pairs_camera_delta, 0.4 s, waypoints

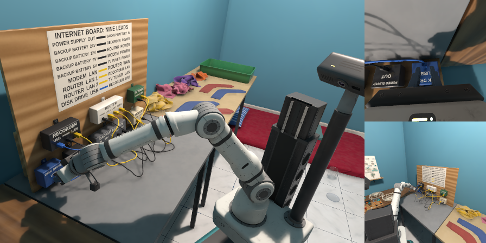R -437 197 875, -74 40 55, -40 40 -83, 24. Base. Camera 1457, 10 -88 -47

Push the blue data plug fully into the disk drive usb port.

position x=+17 y=-9 z=-12 rotation rx=-0.4 ry=+0.0 rz=-0.7 | base forward=+0 left=+0 turn_left=+0.0
